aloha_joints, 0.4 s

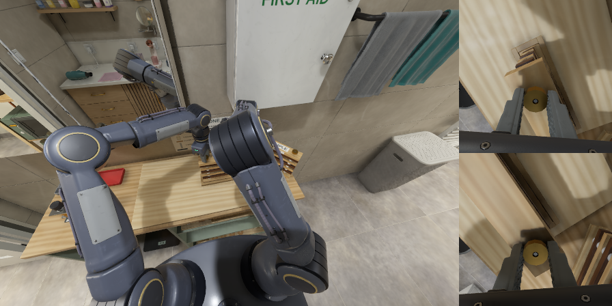R joints -52 52 -71 90 31 67 100, 498 -168 202, 0 0 -100, 87 -49 0, 27. L joints -7 50 37 80 -46 77 -65, 498 2 202, 0 0 -100, 87 -49 0, 25. Torso joints 513. Base. Camera 49 -16 743, 63 -13 -76, -20 -98 0
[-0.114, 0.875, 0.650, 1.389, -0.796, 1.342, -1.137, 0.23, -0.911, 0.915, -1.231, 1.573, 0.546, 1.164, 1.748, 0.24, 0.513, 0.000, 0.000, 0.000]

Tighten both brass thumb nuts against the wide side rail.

[-0.114, 0.875, 0.650, 1.388, -0.795, 1.343, -1.139, 0.55, -0.908, 0.917, -1.230, 1.568, 0.545, 1.167, 1.749, 0.54, 0.513, 0.000, 0.000, 0.000]
